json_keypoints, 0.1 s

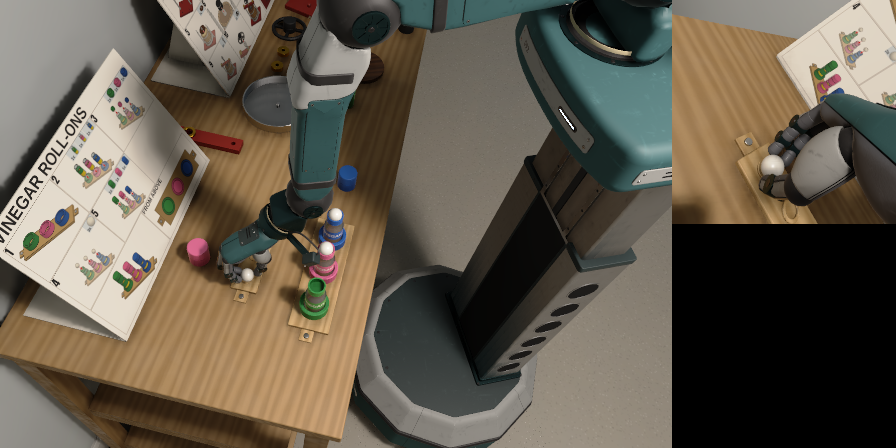R 556 1 30, 0 0 -100, 100 -3 0, 20, tips 15 25 124, 24 61 126, 6 60 126. Base. Camera 577 514 987, -18 -52 -84, -97 22 8
{"arm": {"points": [556.0, 0.8, 149.9, 536.1, 1.2, 29.8, 576.5, 0.1, 29.9], "thumb": [15.2, 25.1, 124.4], "index": [24.2, 61.4, 125.7], "middle": [6.1, 59.5, 125.5]}, "base": [0.0, 0.0, 0.000]}

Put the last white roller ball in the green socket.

{"arm": {"points": [555.5, 0.6, 149.5, 543.9, 1.0, 29.4, 567.5, 0.4, 29.5], "thumb": [15.7, 35.2, 122.8], "index": [23.1, 55.4, 124.2], "middle": [6.1, 56.7, 123.9]}, "base": [0.1, 0.0, 0.000]}
